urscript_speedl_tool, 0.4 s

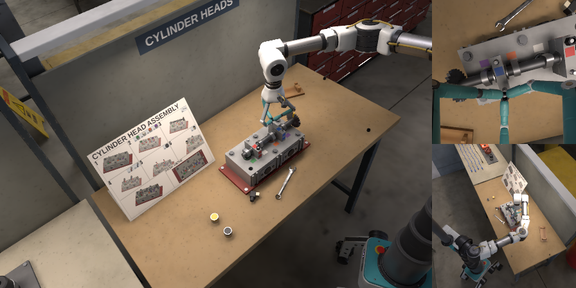R 126 982 956, 0 100 0, -99 0 12, 8, tips 0 -9 166, 10 6 166, -9 6 167. Base. Camera 1952, -8 75 66, 99 10 0

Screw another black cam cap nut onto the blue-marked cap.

speedl(in_tool([0.003, -0.003, 0.031, 0.00, 0.00, -0.17]), a=5)
rq_move(255)
set_thumb([0.000, -0.004, 0.005])
set_index([0.000, 0.000, 0.000])
set_middle([0.000, 0.000, 0.000])
set_base([0.000, 0.000, 0.000])
